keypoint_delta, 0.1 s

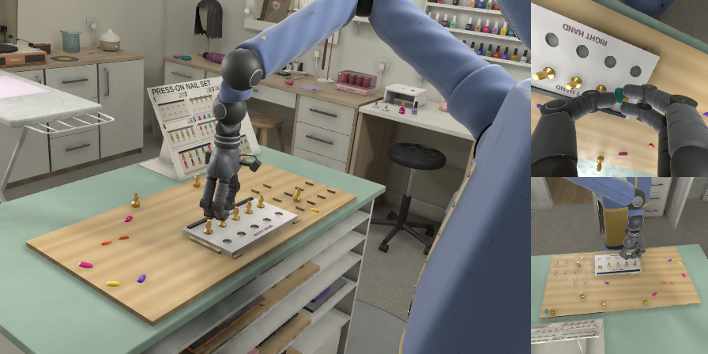R -54 566 1139, -1 100 -1, -33 -1 -94, 6, tips 0 -16 159, 15 14 160, -15 12 160. Base. Camera 1443, 4 37 93, 100 -9 0

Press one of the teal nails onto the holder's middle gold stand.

R520500556502499496498500508t500502499i500498500m500500499 B500500500
